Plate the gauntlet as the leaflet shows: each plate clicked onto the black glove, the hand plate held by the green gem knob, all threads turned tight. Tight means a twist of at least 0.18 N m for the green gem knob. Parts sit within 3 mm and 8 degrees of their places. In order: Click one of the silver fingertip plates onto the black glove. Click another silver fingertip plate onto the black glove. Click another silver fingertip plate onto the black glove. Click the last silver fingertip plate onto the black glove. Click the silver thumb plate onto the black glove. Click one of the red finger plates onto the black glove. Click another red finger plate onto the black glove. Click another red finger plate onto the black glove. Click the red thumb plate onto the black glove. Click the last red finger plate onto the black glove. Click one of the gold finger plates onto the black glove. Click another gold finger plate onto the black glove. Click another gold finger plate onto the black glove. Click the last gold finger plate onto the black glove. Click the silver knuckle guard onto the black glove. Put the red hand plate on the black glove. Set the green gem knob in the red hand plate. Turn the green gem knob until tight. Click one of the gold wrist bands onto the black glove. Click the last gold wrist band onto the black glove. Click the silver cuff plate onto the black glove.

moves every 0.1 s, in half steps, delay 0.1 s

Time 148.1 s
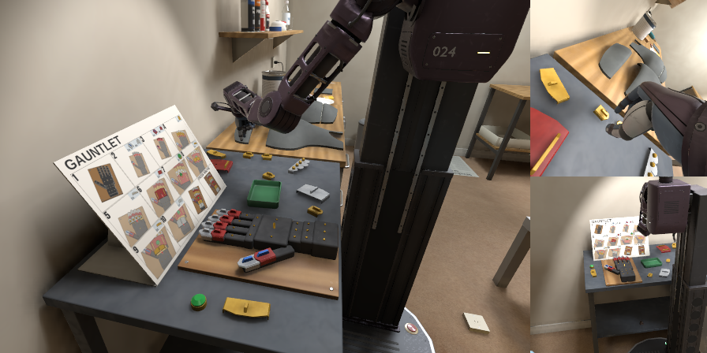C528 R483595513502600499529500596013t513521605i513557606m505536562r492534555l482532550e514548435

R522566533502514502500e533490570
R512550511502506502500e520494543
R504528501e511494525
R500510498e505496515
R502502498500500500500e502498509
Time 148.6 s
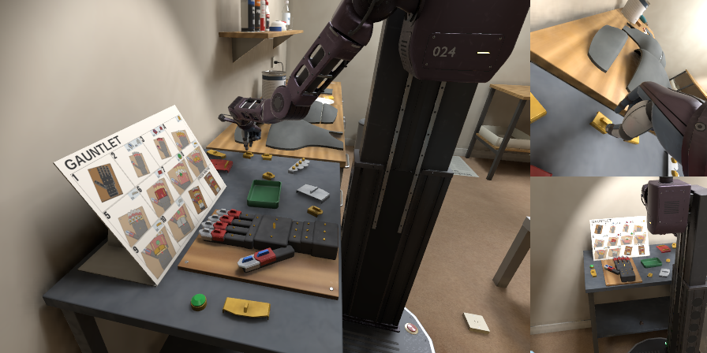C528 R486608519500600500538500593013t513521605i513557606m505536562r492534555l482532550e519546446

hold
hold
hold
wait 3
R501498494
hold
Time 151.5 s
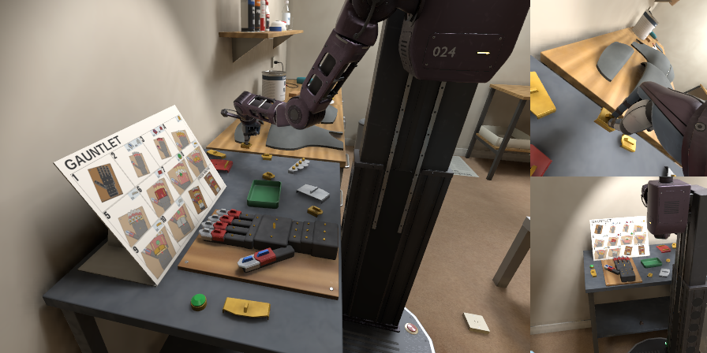C528 R483598517493600503510497599000t513531604i514545606m505537555r492533550l482533545e534554443

R484470438498422491500e555518490
R488482428496422487500
R488490424495422485500r500501499l500501499
R489494420493424482500
R489498418492424480500
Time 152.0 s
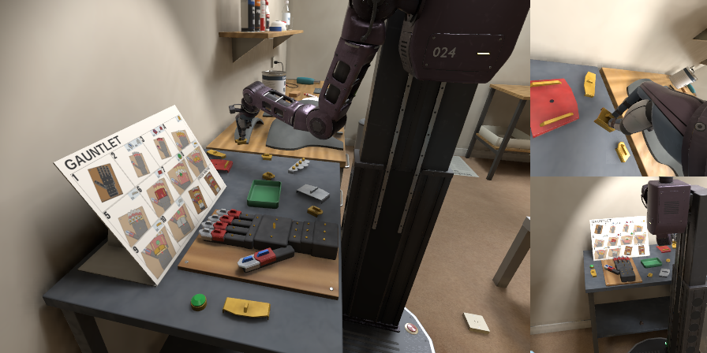C528 R480592501502600500448501585000t513531604i514545606m505538554r492535549l482534544e547556443

R493498419492426480500e534486533
R497496420492426480500
R504496417492426480500e532478543
R511496414492426480500e536468558
R517498412491426482500e538454575
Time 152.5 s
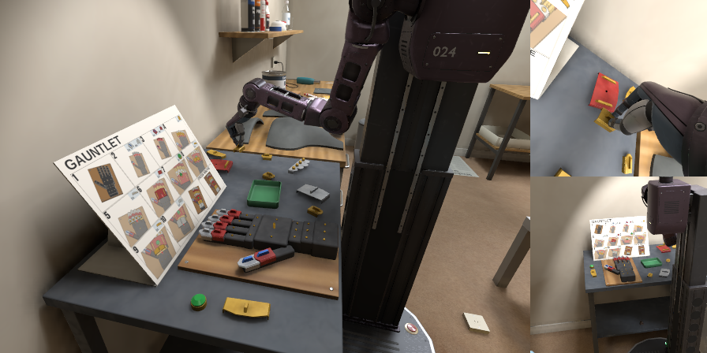C528 R479591482519598501409517539000t513531604i514545606m505538554r492535548l482534544e555552452

R522500410491428486500e533444580
R524500407488428487500e523440578
R525500403487426491500e512436572
R526500399486428497500e501446555
R524500397485430501500
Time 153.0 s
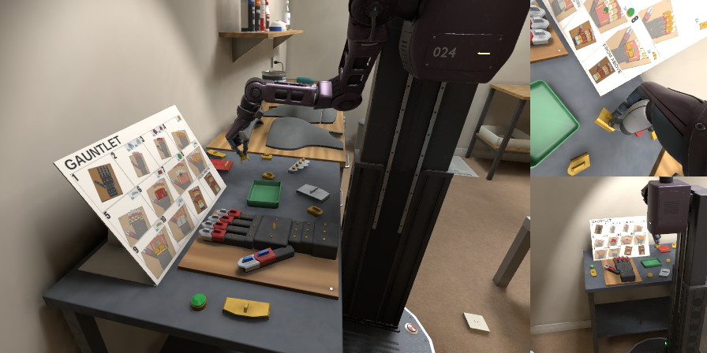C528 R484591460526596509406528478000t513531604i514545606m505538554r492535548l482534544e561539468

R521500394484430507500
R515500393484432511500
R513500391483434513500
R510500386483434515500
R507502383482436517500e470518486
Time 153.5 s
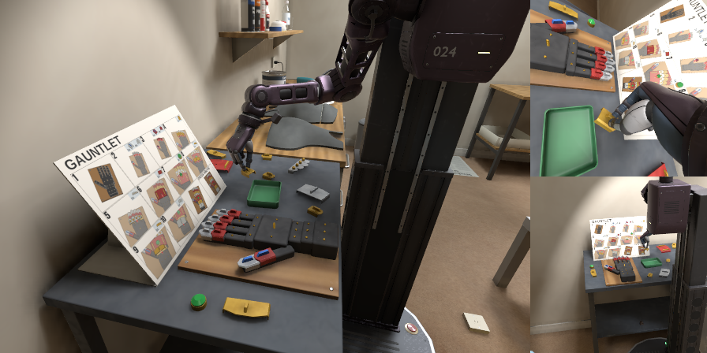C528 R488592437515598510429518432000t513531604i514545606m505538554r492535548l482534544e559538470

R506514385483440515500e463524479
R507528389483444513500e459528472
R507540410488454508500e456520477
R506544438493466505500e456508487
R505538466498480502500e462496499
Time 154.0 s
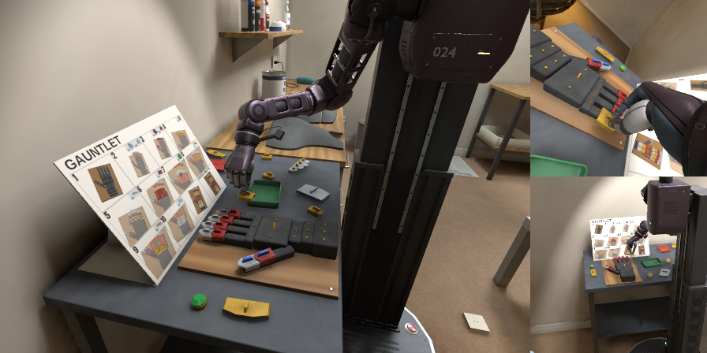C528 R489597409501600500471501404000t513531604i514545606m505538554r492535548l482534544e548543464

R503524486500490502500e473490505
R501510494500496500500e484492507
hold
R501500496
hold
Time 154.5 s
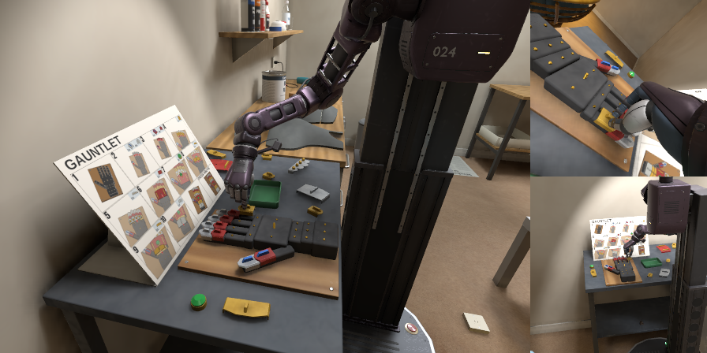C528 R489602406501600500478500402000t513531604i514545606m505538554r492535548l482534544e545542465

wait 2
R500500498498502502500
R501504496496506501500
R501508496494508501500
R501510496e500500500
R500512498e491492506
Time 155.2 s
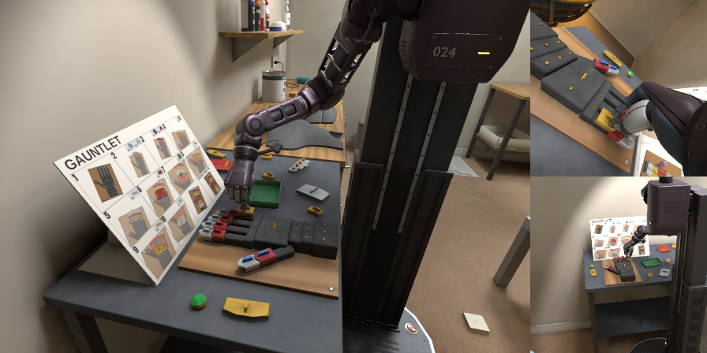C528 R489603406500600497475497403000t513531604i514545606m505538554r492535548l482534544e546542465

R500512498e486490508
R500512498e489494504
R500512498
R502512498
R502512498
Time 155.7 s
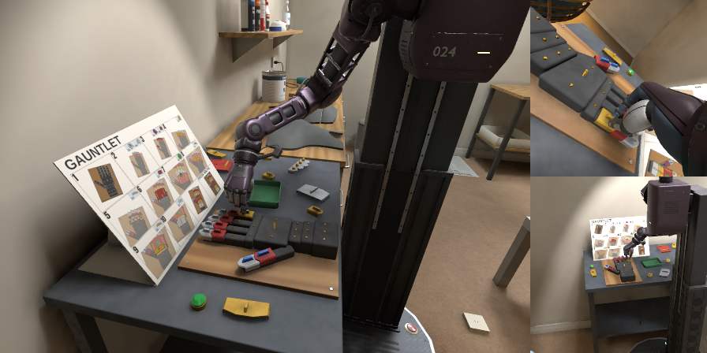C528 R489606406500600497475497403000t513531604i514545606m505538554r492535548l482534544e544541465

R502516498
R500522498
R501524496
R498502498500500500500
R500500498
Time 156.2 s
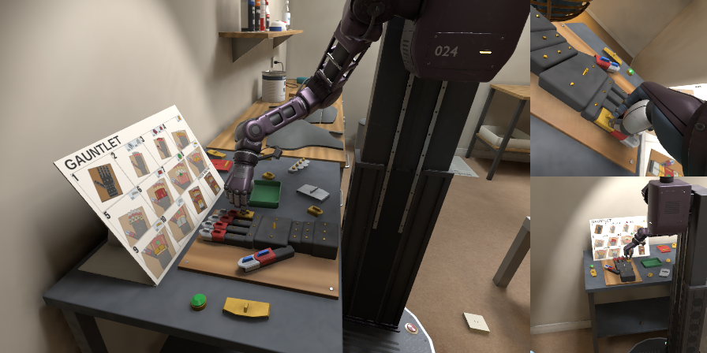C528 R489606406500600496474496403000t513531604i514545606m505538554r492535548l482534544e543541465

R501502496500500500500
R502502498
hold
hold
Rt501508498
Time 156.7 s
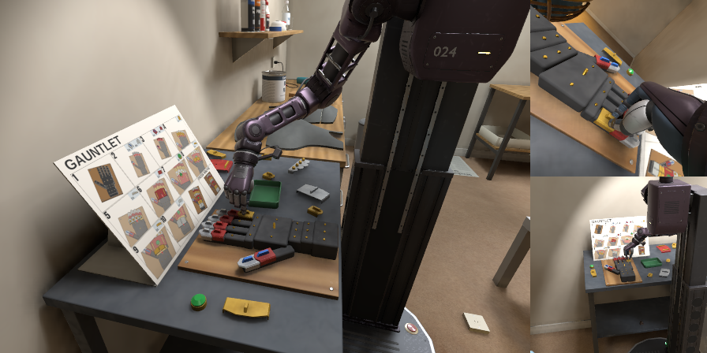C528 R489606406500600496474496403000t512531604i514544606m505538554r492535548l482534544e544541465

R502500498t500504499i501496499
R505494497502498500500t499500500i500501500
R513466498502490500500t500498500i500502500
R527436499500478500500t500496500i499504500
R548430503500458500500t501491500i499513500m500499502r500500502l500500501
R568446505500440500500t500494500m500500505l500499503
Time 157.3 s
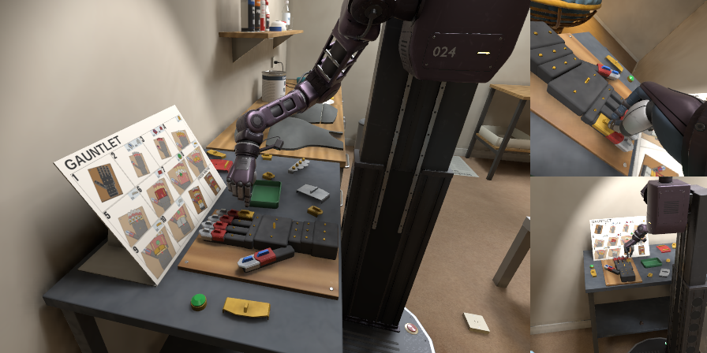C528 R493597406500600497488497401004t512526605i513548607m505537554r492535549l482534544e543535471

R580468506500430498500i499508499m500500505r500498503e482460527
R583484504500426498500r500498503e496486509
R583494504500424498500m500500502r500499503l500500501e493494503
R581498504500424500500m500500502l500500501
R578500507502424500500r500501503l501499503e458474508
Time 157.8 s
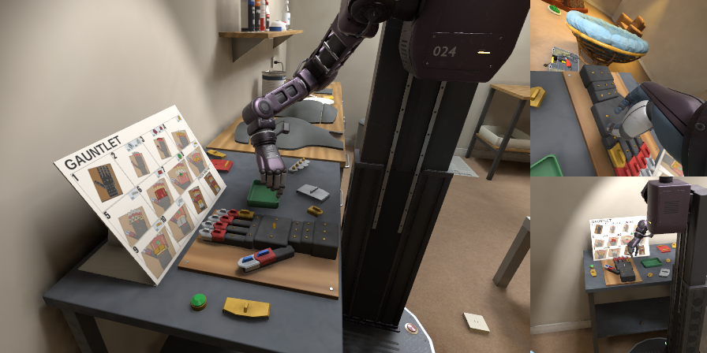C528 R511592408501600498541498409011t512523605i512556606m505537560r492533553l482533547e541530474

R574500508502424500500m500500502e448472506
R567500511502422498500
R559500512500422498500l500500501e434478491
R553500512500422500500e418468484
R546500515500422500500e403462475
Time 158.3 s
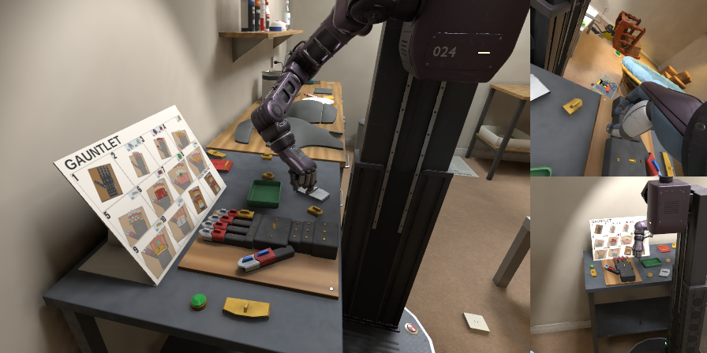C528 R528592411501600500591499458011t512522605i512556606m505537562r492534556l482533550e526523474

R539500518500422500500e395460463
R533500517500424500500e394464449
R527500518500422500500e399470435
R523502519500424500500e403474422
R519508520500422500500e411482411
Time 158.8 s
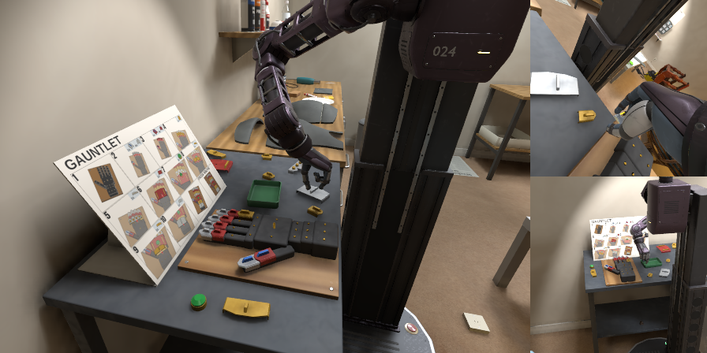C528 R536593416500600500598500522011t512522605i512556606m505537562r492534556l482533550e501515462

R518518522500424500500e432498411
R517538520500428500500e466530424
R515556517500438500500e493550442
R510562512500458500500e506550460
R507554507502478500500e509538473
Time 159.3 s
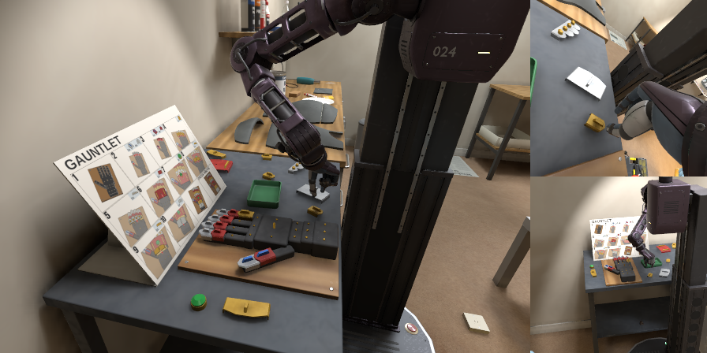C528 R539601420500600500573500568011t512522605i512556606m505537562r492534556l482533550e493519447

R504536503502492500500e507522485
R502520498
hold
hold
R502500498
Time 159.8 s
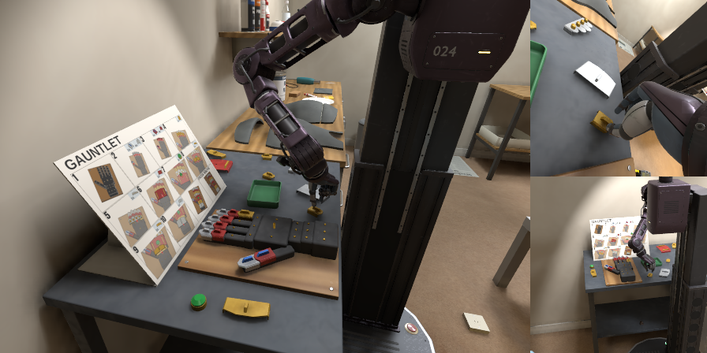C528 R539608421500600501569500573011t512522605i512556606m505537562r492534556l482533550e495525443

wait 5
R502500500
hold
hold
hold
R502514498498498500500t501505500i501493500
R502528498
R502530498t500505500i501493500
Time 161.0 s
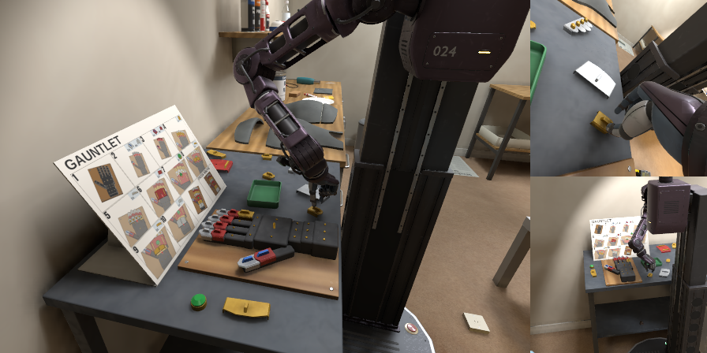C528 R540609421500600500569500573010t512523605i513555606m505537562r492534556l482533550e495525444

R500520498t500505500i501493500
Rt500505500i501494500
Rt500505500i501494499
Rt500501500
Rt500506498i501491497m500500499r500500499l500500499
